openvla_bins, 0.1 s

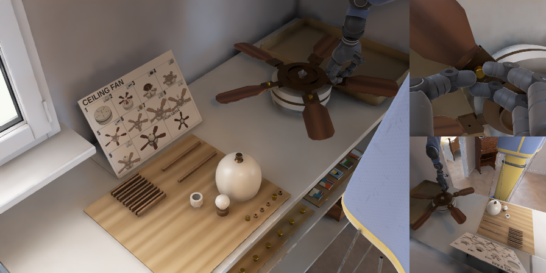R 523 -228 1843, 3 62 79, -89 37 -26, 0, tips 0 -14 158, 15 16 162, -15 -1 155. Base. Camera 1996, -3 -75 -66

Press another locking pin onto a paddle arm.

128 128 129 126 127 129 0 128 129 127 128 127 128 128 127 128 128 128 128
